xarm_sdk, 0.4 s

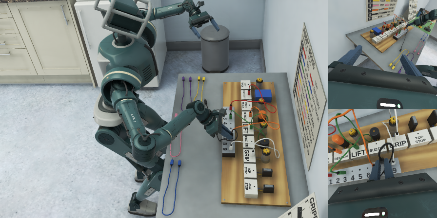R 497 -266 99, 67 -1 -75, -1 -100 0, 12. L 391 377 225, 53 -76 -39, -82 -57 1, 110. Base. Camera 474 -1379 1293, -16 72 -67, 99 12 -11
right.set_servo_cartesian([497.1, -265.8, 99.1, 179.8, -41.7, -0.5])
right.set_gripper_position(93)
left.set_servo_cartesian([391.0, 376.7, 224.7, 179.2, -67.0, -54.4])
left.set_gripper_position(850)
base.move(0.0, 0.0, 0.0)

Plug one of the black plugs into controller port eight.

right.set_servo_cartesian([495.8, -265.8, 87.0, 179.9, -41.7, -0.6])
right.set_gripper_position(1)
left.set_servo_cartesian([390.9, 376.8, 224.5, 179.2, -67.0, -54.4])
